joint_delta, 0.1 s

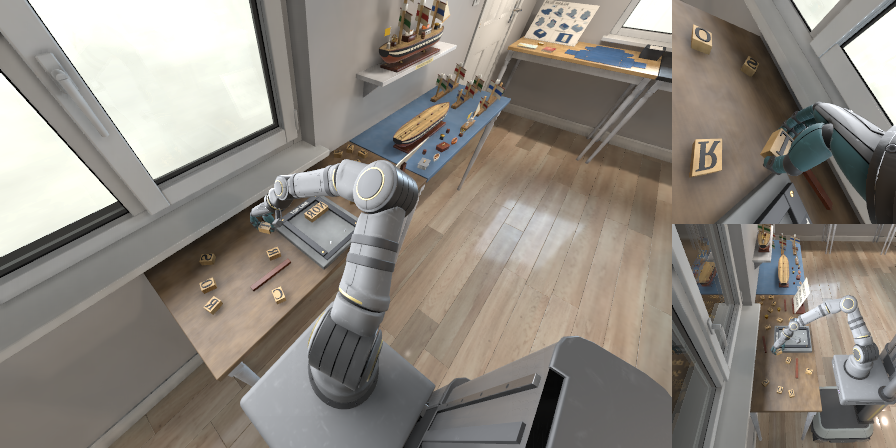R joints 75 51 59 104 -23 25 -42, 510 -139 68, 1 0 -100, 90 43 1, 34, tips 13 16 104, 18 62 105, 3 62 105. Torso joints 490. Base. Head -48 50. Camera -9 100 699, 43 -48 -76, -75 -67 0

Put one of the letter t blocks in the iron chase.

R576446477527532462548485t501514497i499491498m500495499 E500500
